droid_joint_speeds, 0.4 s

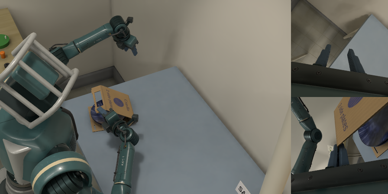R joints 29 3 -55 91 -87 48 13, 330 221 919, -20 97 -11, 26 -6 -97, 2. L joints 58 51 -33 69 -132 89 28, 591 497 951, 35 16 -92, 45 -89 1, 44. Torso joints 374. Base. Camera -81 -1038 2289, 32 64 -70, 90 -43 1

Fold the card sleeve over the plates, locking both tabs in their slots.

[-0.01, 0.07, -0.20, 0.12, -0.43, -0.13, -0.24, 1.00, 0.00, 0.00, 0.00, 0.00, 0.00, 0.00, 0.00, 0.60, -0.001, 0.000, 0.000, 0.000]
